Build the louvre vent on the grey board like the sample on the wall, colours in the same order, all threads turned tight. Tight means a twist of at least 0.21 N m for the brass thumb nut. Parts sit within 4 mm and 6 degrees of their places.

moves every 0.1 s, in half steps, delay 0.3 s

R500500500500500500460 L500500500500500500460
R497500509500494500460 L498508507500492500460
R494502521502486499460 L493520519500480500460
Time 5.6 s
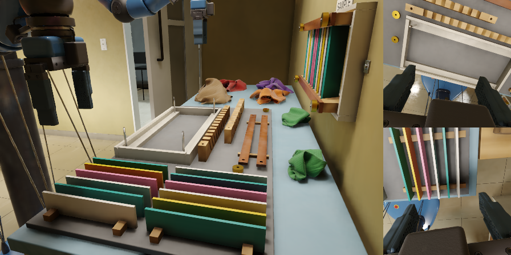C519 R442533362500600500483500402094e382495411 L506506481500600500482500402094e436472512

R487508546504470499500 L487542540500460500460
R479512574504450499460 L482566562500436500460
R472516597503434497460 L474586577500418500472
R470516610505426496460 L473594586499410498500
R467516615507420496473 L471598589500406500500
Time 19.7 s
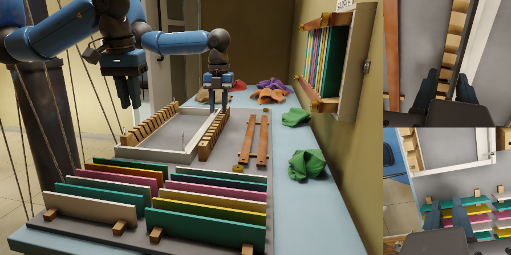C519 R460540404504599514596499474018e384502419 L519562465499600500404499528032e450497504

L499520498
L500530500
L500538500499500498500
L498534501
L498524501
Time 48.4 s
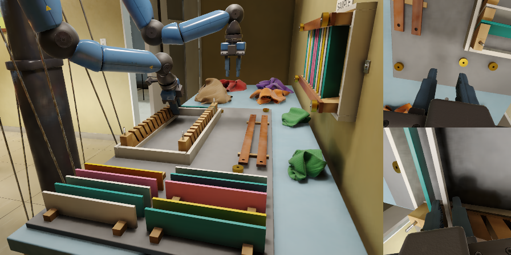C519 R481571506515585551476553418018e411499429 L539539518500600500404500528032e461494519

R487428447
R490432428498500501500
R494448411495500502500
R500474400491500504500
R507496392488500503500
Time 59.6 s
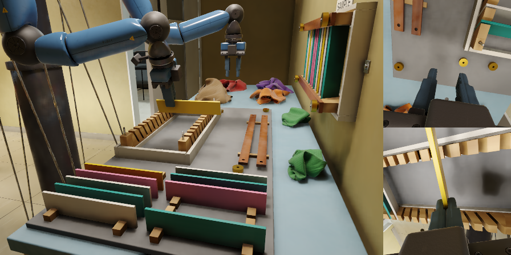C519 R480549446510593535474536410005e396502416 L539539518500600500404500528032e461494519

R485498605515500495500
R486502602515500495500
R494520590512500497500
R502540574507500497500
R506542550
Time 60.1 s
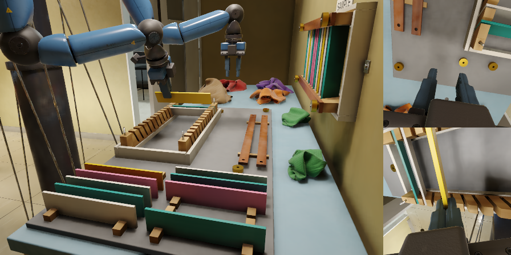C519 R476548475513587547476549416005e394502416 L539539518500600500404500528032e461494519

R508534527
R507518510
R503506501
hold
hold
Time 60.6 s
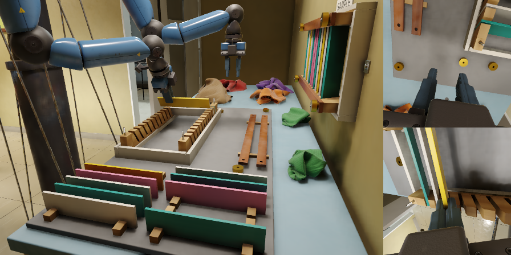C519 R476557490514585551477553418005e399502419 L539539518500600500404500528032e461494519

R503510507
R506522515
R508534523500502500500
R508542527
R506538524500500500500
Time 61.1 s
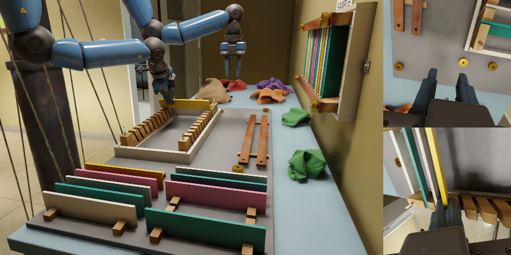C519 R476559491515585551477553418005e400502420 L539539518500600500404500528032e461494519

R505528517
R503522512
R502516510500500500513
R501508506
hold
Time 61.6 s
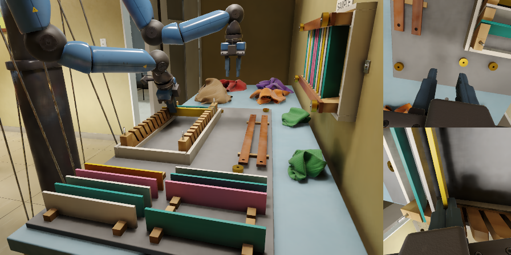C519 R478569497515585551476553418005e405501424 L539539518500600500404500528032e461494519

hold
R499500498
hold
R499498498
R499486492502500499500
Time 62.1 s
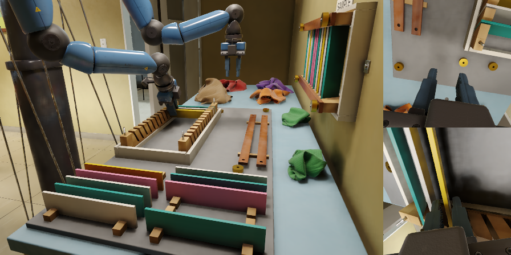C519 R479570498515585551476553418018e406501425 L539539518500600500404500528032e461494519

R495472483
R490448467502500499500
R488430453
R493430433498500501500
R500442419495500502500
R509468406489500505500
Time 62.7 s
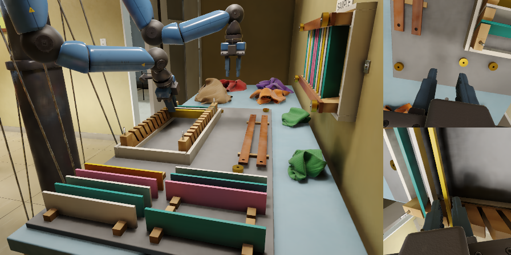C519 R477564494515584552476554419018e402502421 L539539518500600500404500528032e461494519

R518490401485500505500
R522502396485500505500
R523506394485500505500
R524508396485500505500
R521508395483500505500
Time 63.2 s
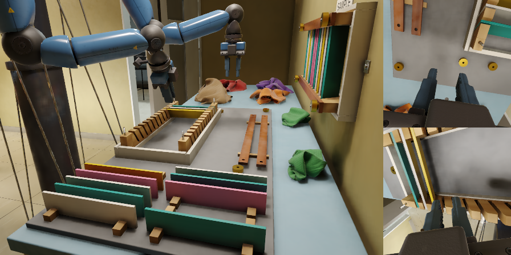C519 R478552471513588546475547416018e396502417 L539539518500600500404500528032e461494519

R523508394482500504500
R523508394484500503500
R523508394483500505500
R523508394483500505500
R525508393483500505500
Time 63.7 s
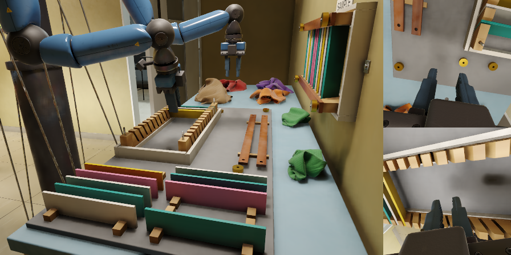C519 R484553443510594533473534410018e399502416 L539539518500600500404500528032e461494519

R523506394483500505500
R523506394485500505500
R523506394484500503500
R523506394482500504500
R523508394483500505500
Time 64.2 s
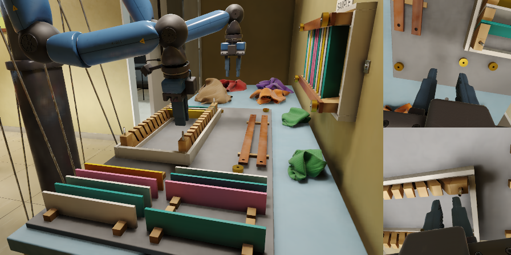C519 R491555414505598519472519406018e408501414 L539539518500600500404500528032e461494519

R522518401485500505500
R519528413486500504500
R513532444490500502500
R507530475
R501518493
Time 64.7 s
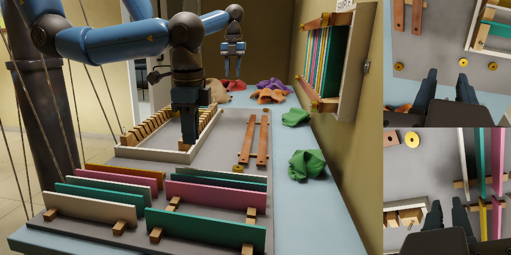C519 R497558385501600505472505404018e420498407 L539539518500600500404500528032e461494519

R500504500
hold
hold
R500510500
R500522500
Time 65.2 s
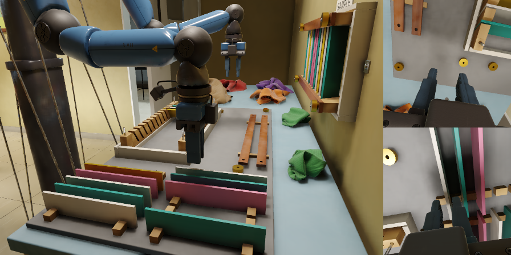C519 R498565377500600501472500404018e424496405 L539539518500600500404500528032e461494519

R500532500
R500536500
R498532501499498498500
R498524501
R498514501500500500500
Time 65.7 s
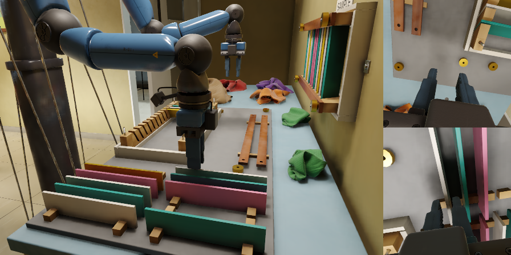C519 R498569378500600500472500404018e425496404 L539539518500600500404500528032e461494519

hold
hold
R500498500500500500482
hold
hold
